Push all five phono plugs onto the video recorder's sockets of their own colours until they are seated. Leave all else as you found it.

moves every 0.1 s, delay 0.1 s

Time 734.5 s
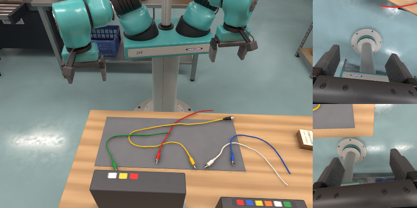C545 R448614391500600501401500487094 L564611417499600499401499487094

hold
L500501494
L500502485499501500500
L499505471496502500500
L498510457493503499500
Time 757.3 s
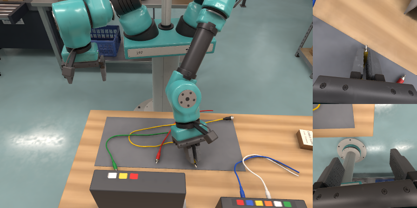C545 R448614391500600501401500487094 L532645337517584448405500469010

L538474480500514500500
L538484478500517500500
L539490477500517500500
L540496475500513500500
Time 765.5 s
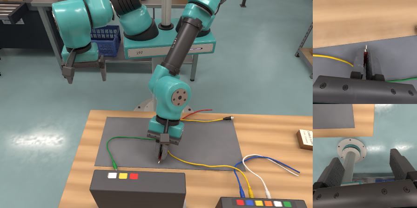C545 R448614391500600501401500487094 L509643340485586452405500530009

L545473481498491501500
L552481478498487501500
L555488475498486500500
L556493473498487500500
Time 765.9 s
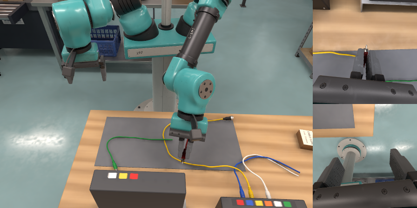C545 R448614391500600501401500487094 L528634332491585448401499516009

L554500472498491500500
L549506472498494500500
L533511475
L518514480
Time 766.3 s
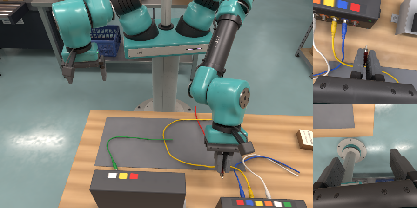C545 R448614391500600501401500487094 L550635320498584445400499503009

L506515485500500499500
L501513489
L500507494
L500502498
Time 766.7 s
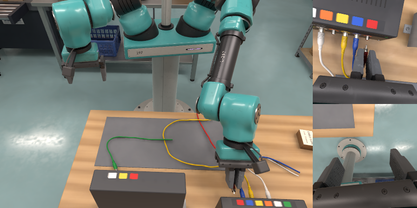C545 R448614391500600501401500487094 L553641314498584446400500503009

hold
hold
L500500498
L500500496499499500500
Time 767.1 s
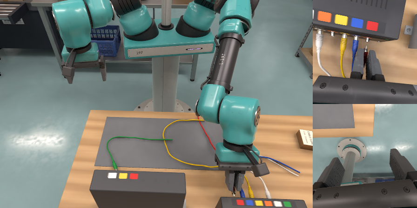C545 R448614391500600501401500487094 L553641314498584445400500503009

L500501495
L500500495
L500500493
L500500492
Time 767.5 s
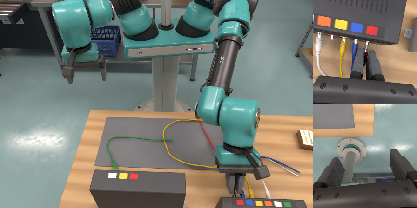C545 R448614392500600501401500487094 L553641312499583445400500503009

L500500491
L500500491
L500500492
hold
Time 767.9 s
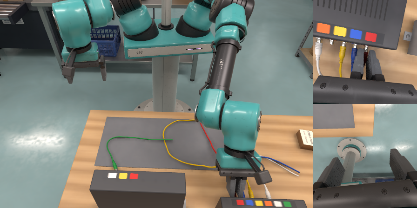C545 R448614391500600501401500487094 L553641309498584446400500503009

hold
L500500499
L500500501
hold
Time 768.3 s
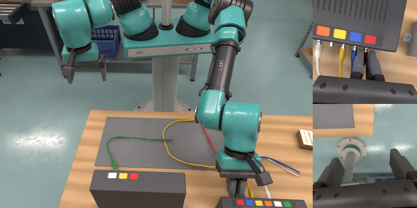C545 R448614391500600501401500487094 L553641309499584445400500502009

hold
L500500502500500500510
L500500502500500500504
hold
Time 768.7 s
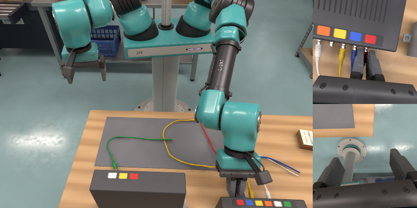C545 R448614392500600501401500487094 L553641310499583444400500502013

L500500500
hold
hold
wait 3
R498500501 L500491505
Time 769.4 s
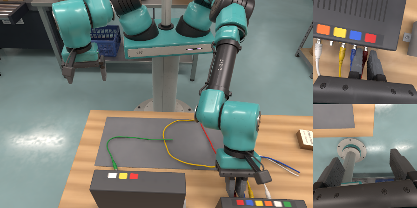C545 R448614391500600501401500487094 L553641310499583444400500502013

R497500501 L497481511500500500526
R495500501 L482477516
R493500502 L465481519500498500500
R492500503 L450486519498495500500
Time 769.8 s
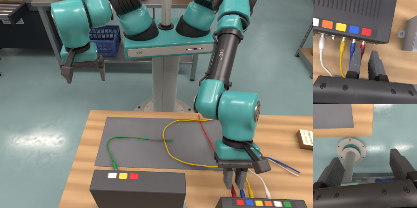C545 R446614392500600501401500487094 L547633315499583444400500502027

R491500503 L441492519497492500500
R488500503 L437497518496488500500
R488500504 L437501516495485500500
R489500503 L437504515494484499500
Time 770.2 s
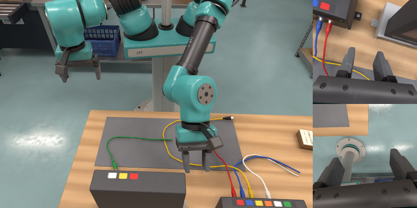C545 R442614393500600501401500487094 L522630323508580441401500487039

R489500503 L437506514494483498500
R491500503 L437508514494485499500
R493500502 L438511514495489499500
R495500502 L440516512497493499500
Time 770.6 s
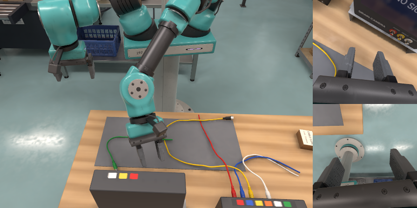C545 R437614395500600501401500487094 L494633329524575438407500464039

R496500501 L444521511499495499500
L460522508
R499500500 L477520505
L492512501499500500500
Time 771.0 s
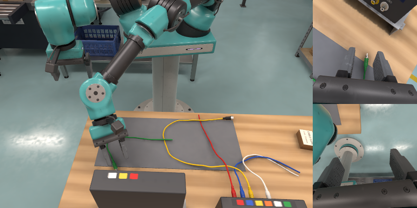C545 R436614395500600501401500487094 L473642333528574438409500458039

hold
hold
hold
L500505501
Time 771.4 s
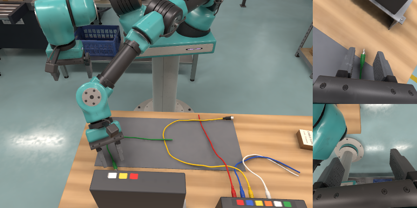C545 R436614395500600501401500487094 L472644334528573438409500458039

L500510501500500500485
L500512501
L500510500500500500485
L500508500
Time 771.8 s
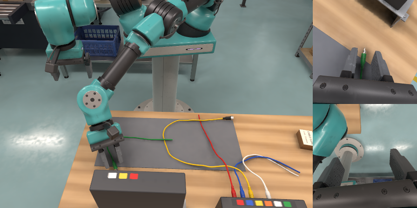C545 R436614395500600501401500487094 L472648334528573438409500458021

L500506500
hold
hold
hold
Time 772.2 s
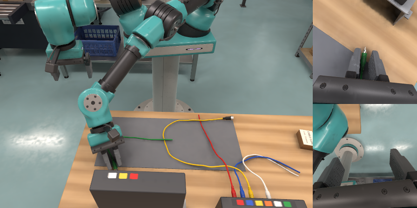C545 R436614395500600501401500487094 L471650334528573438409500458020

L501501500500500500480
hold
hold
L500501500
hold
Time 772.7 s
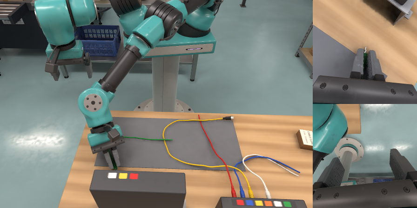C545 R436614395500600501401500487094 L472650334528573438409500458009

hold
L502491500
L507480499
L522470497500501500500
L540469496500502500500
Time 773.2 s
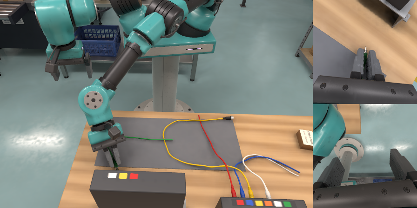C545 R436614395500600501401500487094 L474644334528573438409500459009

L553472495500504501500
L557480495501506501500
L561485494501509500500
L561488493500511500500
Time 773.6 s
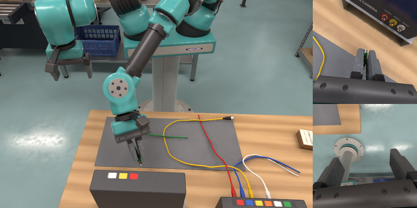C545 R436614395500600501401500487094 L497633332524573436406500465009

L560491493500513500500
L561493493501514500500
L561495492500514501500
L561497491500513501500
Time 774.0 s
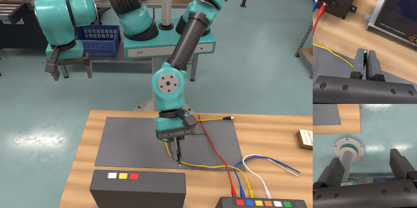C545 R436614395500600501401500487094 L524629328511573432401500485009

L561499491500511500500
L562500491500509500500
L562502489500506501500
L561504488500504501500
